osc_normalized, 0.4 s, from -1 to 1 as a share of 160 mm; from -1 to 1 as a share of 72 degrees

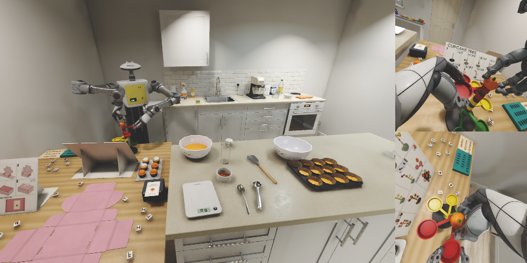R 607 -278 285, 34 29 -90, -69 -57 -44, 48, tips 13 18 134, 26 83 136, 7 83 135, -11 43 71. L 651 -196 252, -35 -74 -57, -90 43 0, 48, tips 13 -17 134, 26 -79 135, 7 -83 135, -11 -47 60. Base. Camera 2029 -486 779, -75 51 -41, 57 82 -1

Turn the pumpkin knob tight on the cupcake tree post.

[0.000, 0.000, 0.000, 0.000, 0.000, 0.000, 0.60, 0.005, 0.031, 0.000, -0.004, -0.041, -0.004, 0.000, -0.031, -0.004, 0.000, 0.000, 0.000, 0.000, 0.000, 0.000, 0.000, 0.000, 0.000, 0.36, 0.000, 0.000, 0.000, 0.000, 0.000, 0.000, 0.000, 0.000, 0.000, 0.000, 0.000, 0.000, 0.000, 0.000, 0.000]
